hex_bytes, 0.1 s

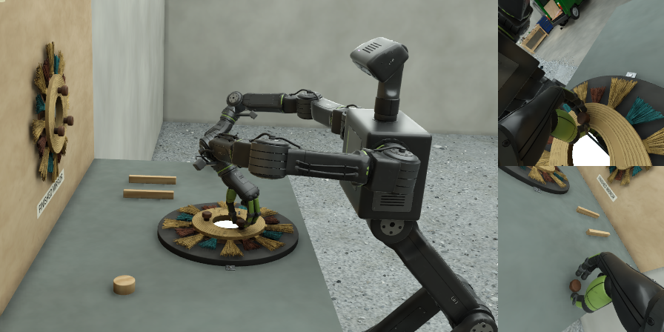R -73 697 2214, 0 100 0, -66 0 -75, 34, tips 14 22 124, 24 71 125, 7 71 125, -10 41 66, -21 39 59. L 17 676 1580, 0 100 0, -88 0 47, 20, tips 15 -30 124, 24 -65 125, 6 -65 125, -10 -43 56, -22 -42 51. Base. Camera 1580, 2 31 95, 100 -6 0

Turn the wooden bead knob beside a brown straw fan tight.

800800800800800800A658008008008008008008008008008008008008008008008008008007F880575AC108078238018037DF8008007DD800802811802800800800800800800
